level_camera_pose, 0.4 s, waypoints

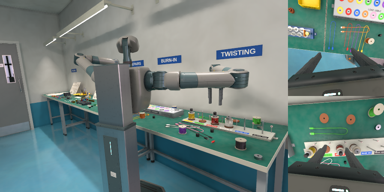R 533 291 1256, -1 100 0, 50 1 -86, 78. L -286 173 1711, 0 100 0, 85 0 -53, 128. Base. Camera 456, -1 16 99, 100 6 0
R633573564499600500550501414078 L428543678500600500585500447128 B500500500

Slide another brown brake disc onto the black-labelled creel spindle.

R647584596500600500550500414078
